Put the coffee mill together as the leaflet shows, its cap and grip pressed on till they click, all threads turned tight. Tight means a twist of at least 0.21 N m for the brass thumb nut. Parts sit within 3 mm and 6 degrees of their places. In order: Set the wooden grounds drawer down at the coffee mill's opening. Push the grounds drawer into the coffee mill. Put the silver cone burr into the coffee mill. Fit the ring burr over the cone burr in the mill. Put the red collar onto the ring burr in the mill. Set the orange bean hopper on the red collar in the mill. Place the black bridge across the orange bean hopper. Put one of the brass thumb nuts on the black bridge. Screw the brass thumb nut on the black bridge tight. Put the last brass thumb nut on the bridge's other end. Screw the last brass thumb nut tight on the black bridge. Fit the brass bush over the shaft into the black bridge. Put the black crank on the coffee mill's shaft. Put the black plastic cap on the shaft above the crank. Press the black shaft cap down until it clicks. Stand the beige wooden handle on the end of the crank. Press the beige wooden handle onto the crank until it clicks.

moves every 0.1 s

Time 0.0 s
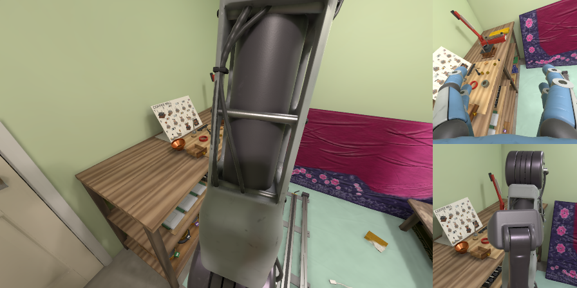C531 R547560421515540590591531471126t518426647i518574647m482574647r482426647e514472297 E439531

hold
R500498500
R501493499e502493499
R502486499e505486499
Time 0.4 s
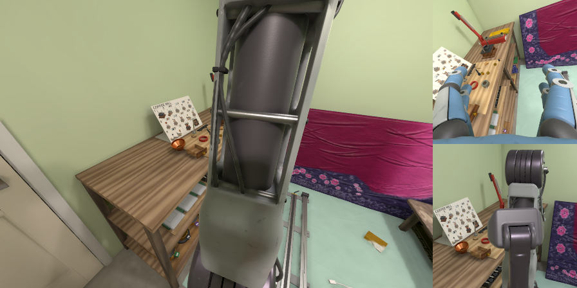C531 R546559421515540590591531471126t518426647i518574647m482574647r482426647e514473297 E439531

R503479499e507480497
R501475500e507479495
R501474499e507478494
R501476500e508478495
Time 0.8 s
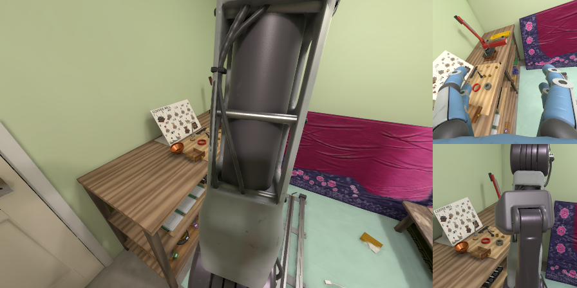C531 R543558423515540590591531471126t518426647i518574647m482574647r482426647e513473297 E439531

R501478500e509479497
R500478500e509479497
R500479500e509479497
R500481500e510480498
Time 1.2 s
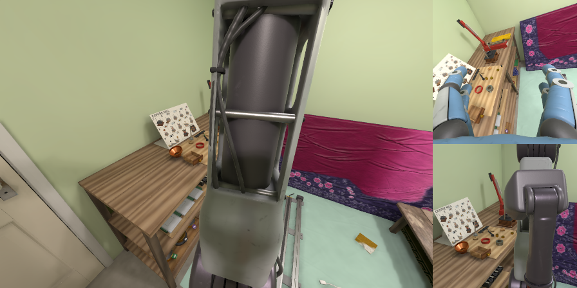C531 R539558426515540590590531471126t518426647i518574647m482574647r482426647e512473298 E439531

R500482500e510480499
R500480500e511479498
R500478500e511479497
R499478500e511479497
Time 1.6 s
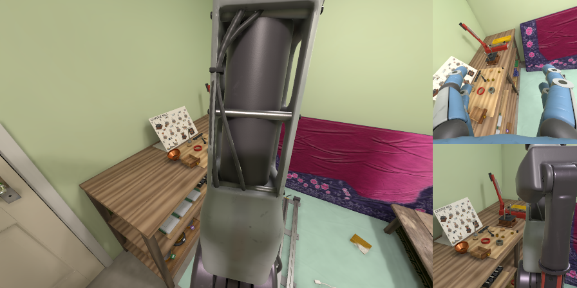C531 R534558428515540590590531471126t518426647i518574647m482574647r482426647e511473301 E439531

R498480501e512480499
R498485502e513481503
R497492502e509488504
hold
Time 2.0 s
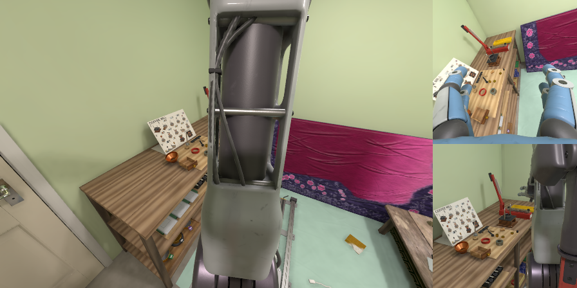C531 R527560432515540590590532471126t518426647i518574647m482574647r482426647e510473304 E439531

hold
R500499500
hold
hold
B500499500
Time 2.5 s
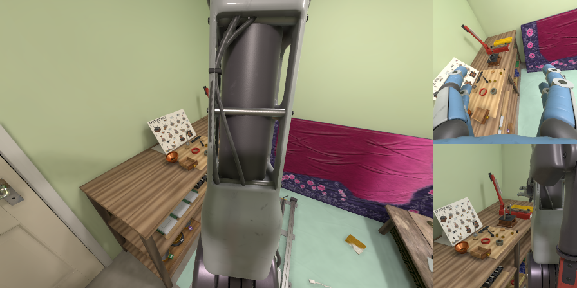C531 R527560432515540590590531471126t518426647i518574647m482574647r482426647e510473304 E439531

B500495500
B500489500
B500482500
B500476500
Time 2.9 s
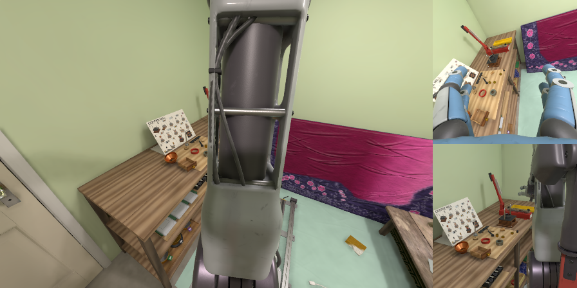C531 R527560432515540590590531471126t518426647i518574647m482574647r482426647e510473304 E439531

B500471500
B500466500
B500461500
B500456500
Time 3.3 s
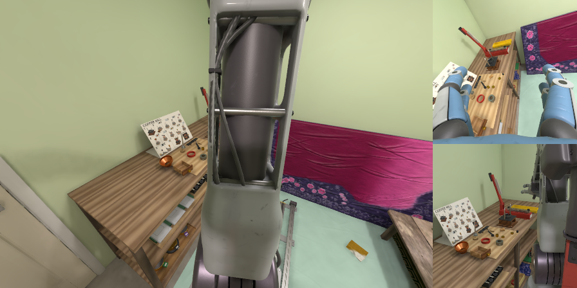C531 R527560432515540590590532471126t518426647i518574647m482574647r482426647e510473304 E439531

B500452500
B500447499
B500443499
B500439500
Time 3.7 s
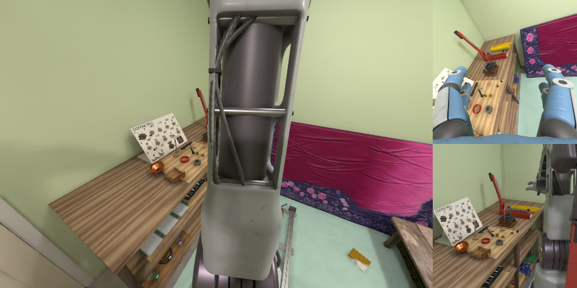C531 R527560432515540590590532471126t518426647i518574647m482574647r482426647e510473304 E439531

B500436500
B500432500
B501429500
B501427500
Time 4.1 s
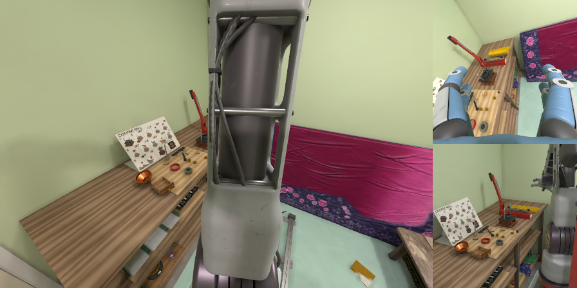C531 R527560432515540590590532471126t518426647i518574647m482574647r482426647e510473304 E439531

B500426499
B500424499
B500422500
B500422500
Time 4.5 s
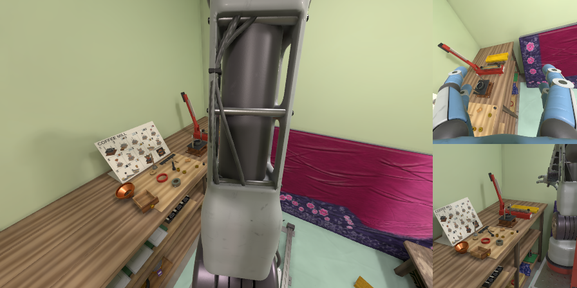C531 R527560432515540590590531471126t518426647i518574647m482574647r482426647e510473304 E439531

B500422500
B501422500
B501422500
B500424499
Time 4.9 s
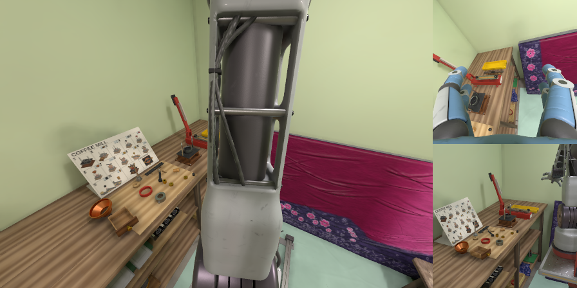C531 R527560432515540590590531471126t518426647i518574647m482574647r482426647e510473304 E439531

B500426499
B500427500
B500429500
B501432500
